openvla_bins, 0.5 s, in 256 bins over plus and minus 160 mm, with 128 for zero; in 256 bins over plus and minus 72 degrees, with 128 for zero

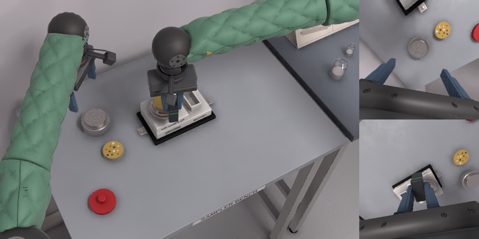R -19 -37 1207, -1 57 82, -98 15 -12, 23. L -247 -74 1231, -1 57 82, -30 78 -54, 102. Camera 1135, 1 -56 -83

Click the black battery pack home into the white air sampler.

165 84 186 128 114 106 0 138 158 171 128 112 104 236
